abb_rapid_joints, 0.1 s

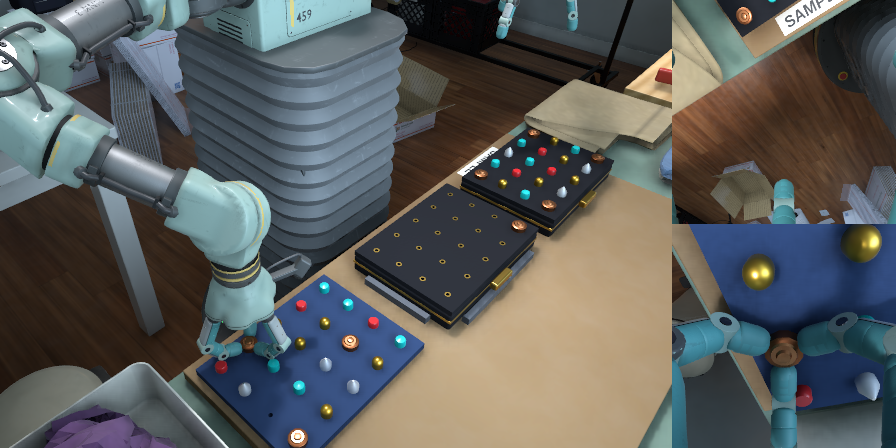R joints 93 72 -123 111 -121 72 -115, 380 -422 35, 0 0 -100, 71 -70 0, 21, tips 0 -19 132, 16 9 132, -16 9 132. L joints 104 65 -80 131 -117 129 -68, 343 295 304, 0 0 -100, 0 -100 0, 142, tips 0 82 147, 71 -41 147, -71 -41 147. Torso joints 337. Base. Camera 796 -679 661, -53 55 -64, 72 70 1
T_ROB_R: MoveAbsJ [92.7,72.4,-123.0,110.6,-121.0,72.0,-114.5], vmax, fine, tool0;
T_ROB_R: g_MoveTo 20.7;
T_ROB_R: Set_thumb [0.0,-18.8,131.8];
T_ROB_R: Set_index [16.2,9.0,131.6];
T_ROB_R: Set_middle [-15.5,8.8,131.9];
T_ROB_L: MoveAbsJ [104.1,64.9,-80.1,130.8,-116.7,129.0,-67.8], vmax, fine, tool0;
T_ROB_L: g_MoveTo 142.1;
T_ROB_L: Set_thumb [0.0,82.0,146.6];
T_ROB_L: Set_index [71.1,-41.1,146.5];
T_ROB_L: Set_middle [-71.1,-41.0,146.5];
Set_torso [336.7];
Set_base [0.0,0.0,0.0];

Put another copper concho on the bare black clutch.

T_ROB_R: MoveAbsJ [95.5,73.5,-122.6,112.3,-120.8,75.5,-116.0], vmax, fine, tool0;
T_ROB_R: g_MoveTo 5.3;
T_ROB_R: Set_thumb [0.0,-16.0,130.4];
T_ROB_R: Set_index [12.5,7.0,129.5];
T_ROB_R: Set_middle [-12.0,6.7,129.7];
T_ROB_L: MoveAbsJ [104.1,65.0,-80.1,130.8,-116.7,129.0,-67.8], vmax, fine, tool0;
Set_base [0.0,0.1,0.0];
